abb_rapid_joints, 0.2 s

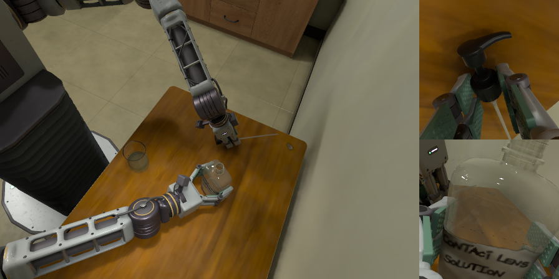R joints 71 23 -87 71 -41 12 -67, 757 107 843, 49 84 -25, 87 -50 0, 80. L joints 103 37 -122 81 77 -64 87, 732 302 778, 34 26 -90, -62 79 -1, 28. Torso joints 207. Camera 802 -172 1524, -16 50 -85, 90 43 8
T_ROB_R: MoveAbsJ [71.4,22.8,-86.7,71.0,-40.7,11.7,-66.8], vmax, fine, tool0;
T_ROB_R: g_MoveTo 79.8;
T_ROB_L: MoveAbsJ [102.6,37.1,-121.8,80.5,77.3,-64.0,87.2], vmax, fine, tool0;
T_ROB_L: g_MoveTo 27.7;
Set_torso [206.6];

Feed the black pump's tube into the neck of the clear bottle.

T_ROB_R: MoveAbsJ [71.5,22.6,-87.3,70.8,-40.8,11.8,-66.7], vmax, fine, tool0;
T_ROB_R: g_MoveTo 73.9;
T_ROB_L: MoveAbsJ [105.8,38.0,-120.7,80.9,81.4,-66.5,85.3], vmax, fine, tool0;
T_ROB_L: g_MoveTo 0.6;
